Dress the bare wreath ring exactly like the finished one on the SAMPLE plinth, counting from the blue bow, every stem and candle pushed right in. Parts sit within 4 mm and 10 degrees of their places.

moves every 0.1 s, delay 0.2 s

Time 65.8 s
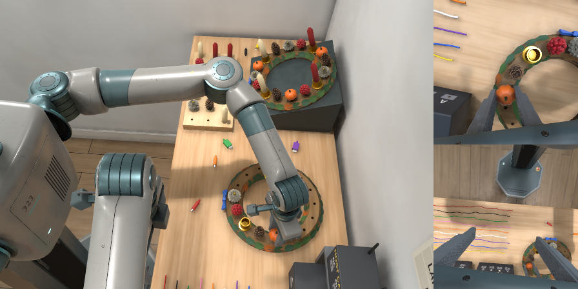C555 R465683316500600500514500599128e455638236 L539761351500600500472500596037e499676424

L499515500
L499514500
L499508500
hold
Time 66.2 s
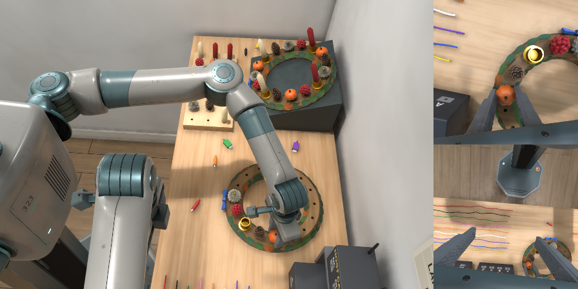C555 R465683316500600500514500599128e455638236 L539765351500600500472500596037e499677424

L498502500
hold
hold
L498500500500500500514
L498499500500500500511
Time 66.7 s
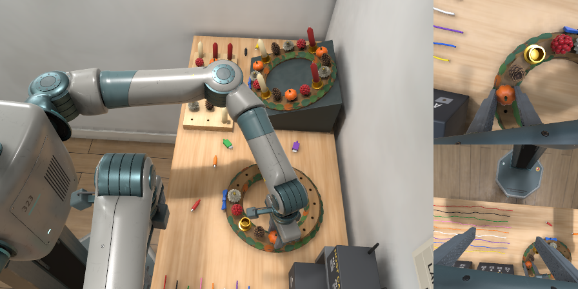C555 R465683316500600500514500599128e455638236 L539765351500600500472500596037e500678424

hold
L499495500
L499487500
L499477501
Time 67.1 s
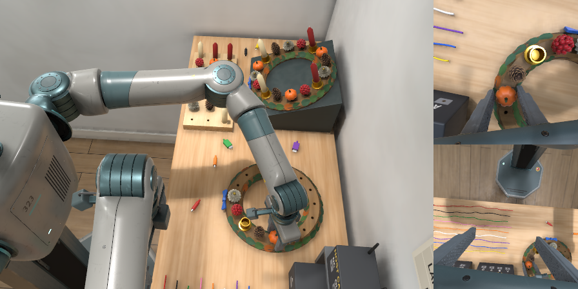C555 R465683316500600500514500599128e455638236 L539766351500600500472500596048e500678424

L498459503
L496446509
L490444524500498500500
L484451541500497501500e490470541
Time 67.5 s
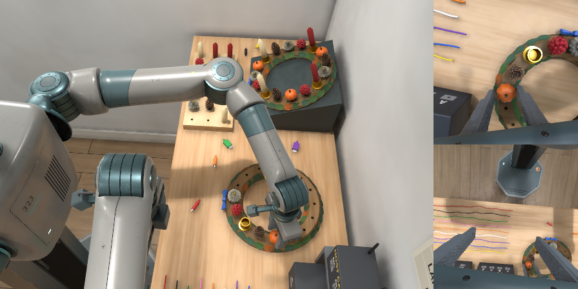C555 R465683316500600500514500599128e455638236 L539760351500600500472500596048e499675425

L479466556500496501500
L476477564500495501500
L474488569500495501500
L473494570500494501500
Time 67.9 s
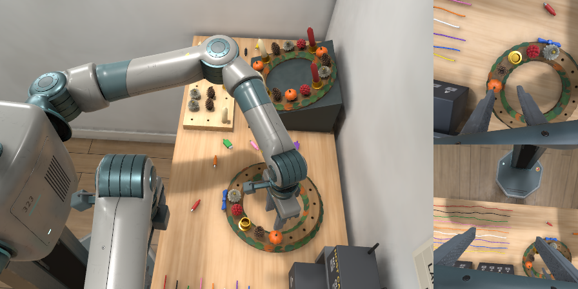C555 R465683316500600500514500599128e455638236 L536744360501600500469500595048e497665436

L473497570500495500500
L473499570501495500500e469499562
L473499570501495501500
L473499570501495501500
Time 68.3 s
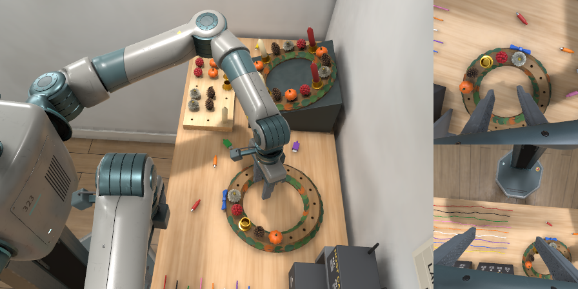C555 R465683316500600500514500599128e455638236 L528741382501600499464501593048e489663458

L473499570500495501500
L473500570500495501500
L473500570500495501500e453508553
L473499569501495501500e451506549
